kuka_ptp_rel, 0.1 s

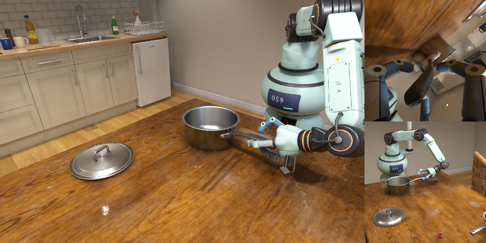R joints -31 68 69 -50 92 136, 466 95 84, -8 -92 -39, 28 -40 87, 50, tips 0 -33 133, 29 16 134, -29 15 134. Torso joints 282. Camera 1076 390 480, -62 -64 -45, -71 70 -3

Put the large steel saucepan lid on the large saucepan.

PTP_REL {A1 -0.15, A2 0.12, A3 -0.27, A4 0.11, A5 0.18, A6 -0.05}
GRIP(50.1)
SET_thumb({thumb_x 0.0, thumb_y -0.7, thumb_z 1.3})
